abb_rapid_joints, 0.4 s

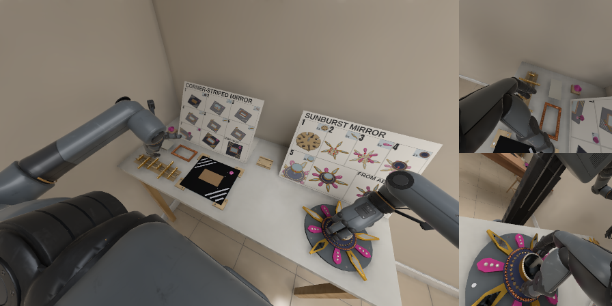R joints 47 59 -56 100 109 -88 -99, 461 -187 47, 1 2 -100, -79 61 0, 64, tips 16 6 123, 27 87 125, 6 87 124, -13 40 67. L joints -42 63 40 127 -135 88 -28, 374 510 164, 70 7 -71, 53 -72 45, 96, tips 17 13 122, 29 -106 123, 6 -107 125, -18 -107 121. Torso joints 641. Base. Camera 117 42 614, 57 36 -74, 54 -84 0
T_ROB_R: MoveAbsJ [47.0,59.1,-56.0,99.8,108.8,-87.8,-98.6], vmax, fine, tool0;
T_ROB_R: g_MoveTo 64.2;
T_ROB_R: Set_thumb [16.5,6.4,123.4];
T_ROB_R: Set_index [27.2,87.3,125.0];
T_ROB_R: Set_middle [5.6,86.9,124.5];
T_ROB_R: Set_ring [-13.1,40.3,66.8];
T_ROB_L: MoveAbsJ [-41.5,63.0,40.1,127.4,-135.3,87.5,-27.5], vmax, fine, tool0;
T_ROB_L: g_MoveTo 96.0;
T_ROB_L: Set_thumb [16.9,12.7,122.0];
T_ROB_L: Set_index [29.1,-106.0,123.5];
T_ROB_L: Set_middle [5.6,-106.9,124.6];
T_ROB_L: Set_ring [-18.0,-107.0,121.0];
Set_torso [640.9];
Set_base [0.0,0.0,0.0];

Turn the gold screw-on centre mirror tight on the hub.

T_ROB_R: MoveAbsJ [53.8,52.0,-62.3,96.2,103.9,-102.6,-119.4], vmax, fine, tool0;
T_ROB_R: g_MoveTo 64.1;
T_ROB_R: Set_thumb [16.4,6.5,123.4];
T_ROB_R: Set_index [27.7,87.4,125.0];
T_ROB_R: Set_middle [5.6,87.6,124.5];
T_ROB_R: Set_ring [-13.2,40.3,66.9];
T_ROB_L: MoveAbsJ [-41.5,63.0,40.5,127.5,-135.1,87.8,-27.6], vmax, fine, tool0;
T_ROB_L: Set_thumb [16.8,12.6,122.0];
T_ROB_L: Set_index [29.1,-105.9,123.5];
Set_torso [639.1];
